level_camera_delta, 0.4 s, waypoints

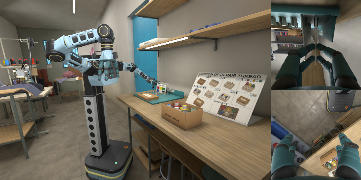R -141 58 664, 0 100 0, 31 0 95, 112, tips 19 -66 131, 19 66 131, -19 66 131, -19 -66 131. L 275 256 1515, 42 14 -90, 90 4 43, 1, tips 19 8 132, 19 -9 132, -19 -10 131, -19 9 131. Base. Camera 354, -1 20 98, 100 5 0

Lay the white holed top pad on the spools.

R500500500 L500493500500500500499t500486494i500520491m500519492r500481491 B500500500
